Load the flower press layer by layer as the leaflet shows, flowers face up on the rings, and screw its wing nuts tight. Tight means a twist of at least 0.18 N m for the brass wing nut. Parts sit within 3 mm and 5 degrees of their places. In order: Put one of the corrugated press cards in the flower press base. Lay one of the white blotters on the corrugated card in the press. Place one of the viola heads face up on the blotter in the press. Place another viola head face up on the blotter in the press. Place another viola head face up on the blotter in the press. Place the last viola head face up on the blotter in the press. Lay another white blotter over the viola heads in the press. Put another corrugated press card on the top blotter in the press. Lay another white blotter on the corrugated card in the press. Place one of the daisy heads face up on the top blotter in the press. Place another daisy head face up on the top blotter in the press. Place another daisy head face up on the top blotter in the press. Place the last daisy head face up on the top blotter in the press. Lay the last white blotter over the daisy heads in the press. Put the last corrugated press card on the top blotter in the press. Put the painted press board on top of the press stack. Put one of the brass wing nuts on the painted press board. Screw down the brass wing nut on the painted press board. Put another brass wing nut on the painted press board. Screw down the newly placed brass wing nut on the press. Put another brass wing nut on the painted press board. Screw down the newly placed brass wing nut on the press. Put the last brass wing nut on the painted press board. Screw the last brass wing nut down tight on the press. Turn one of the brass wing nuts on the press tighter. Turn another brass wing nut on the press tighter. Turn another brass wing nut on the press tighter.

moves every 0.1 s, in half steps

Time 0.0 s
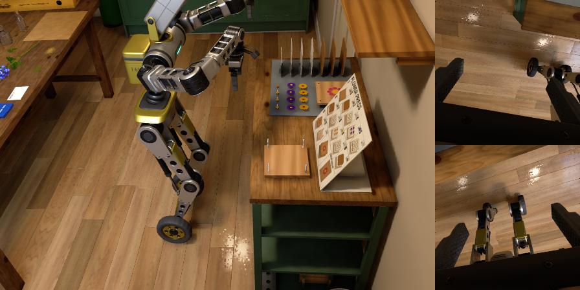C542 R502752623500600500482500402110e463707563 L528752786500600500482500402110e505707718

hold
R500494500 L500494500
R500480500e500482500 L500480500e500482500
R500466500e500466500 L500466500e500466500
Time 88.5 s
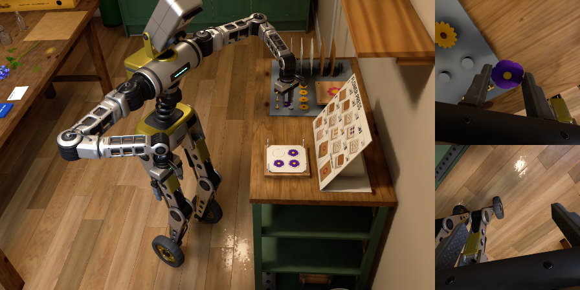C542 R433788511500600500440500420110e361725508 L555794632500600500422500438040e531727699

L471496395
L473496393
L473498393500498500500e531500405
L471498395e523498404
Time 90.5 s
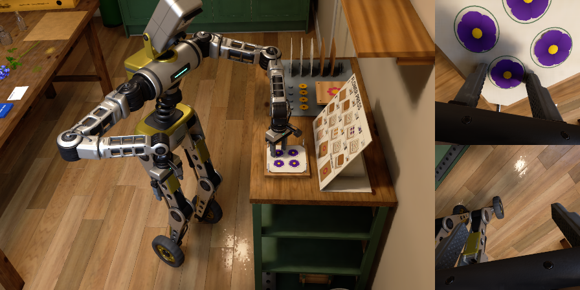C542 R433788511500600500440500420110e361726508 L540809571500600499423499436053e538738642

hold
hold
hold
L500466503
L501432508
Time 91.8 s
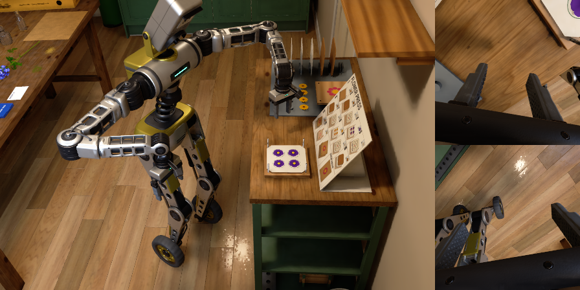C542 R433788511500600500440500420110e361725508 L548787611500600499412499452052e539727680

L525484610502514501500
L525484610503514500500
L526484609503516500500
L526484609500516500500
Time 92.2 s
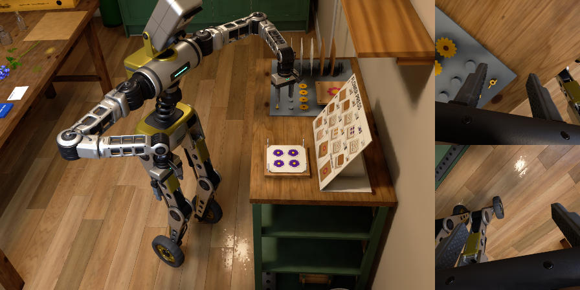C542 R433788511500600500440500420110e361725508 L554784635500600500407500463052e530726700

L525482610500514500500
L525482610502514501500
L526484609502516501500
L526484609501516498500
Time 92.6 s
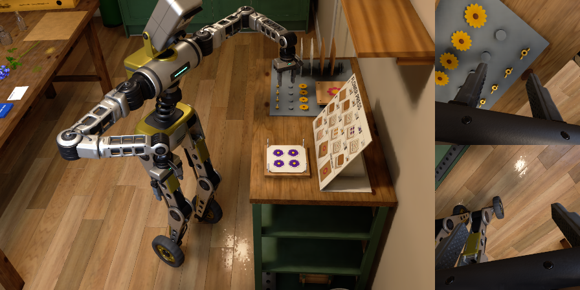C542 R433788511500600500440500420110e361725508 L559780659500600499404499473052e518724716

L525482610501514498500e447502544
L523482609502514501500e452506538
Re500504500 L524484607500516500500e457508529
L526484609500516500500e461502522
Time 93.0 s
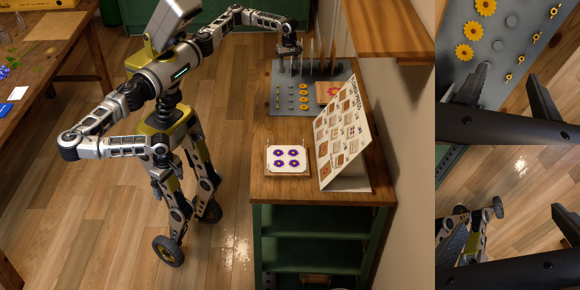C542 R433788511500600500440500420110e361726508 L564776682500600499401500484052e506725724

L525484610501516498500e469500518
L525484610503516500500e474502512
L526484609503516500500e485504508
L526484609500514500500
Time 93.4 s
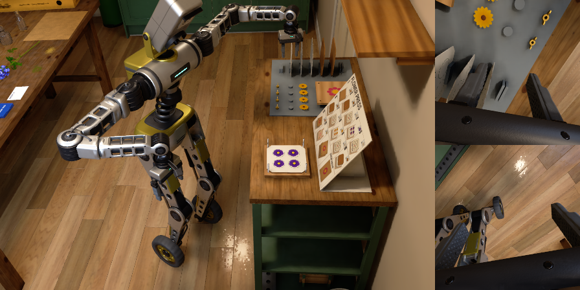C542 R433788511500600500440500420110e361725508 L569773706500600500400500496052e501725727

L525482610500514500500
L525482610501516498500
L527482607503516500500
L526484606503516500500
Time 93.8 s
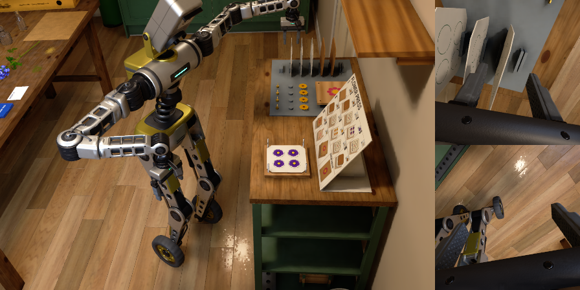C542 R433788511500600500440500420110e361725508 L574769727499600499400499506052e503725726

L523486590501514498500
L517488572501510498500
L510494540
L505498512503502500500
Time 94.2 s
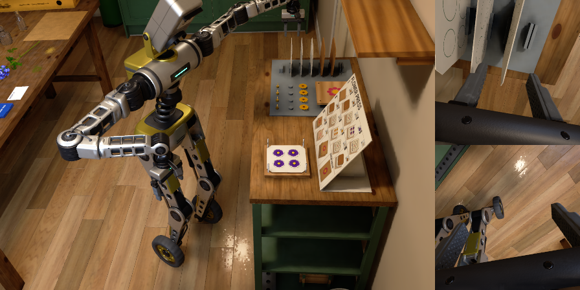C542 R433788511500600500440500420110e361725508 L577767743500600499401500513052e509724722

hold
hold
L500506482501500498467
L497514466
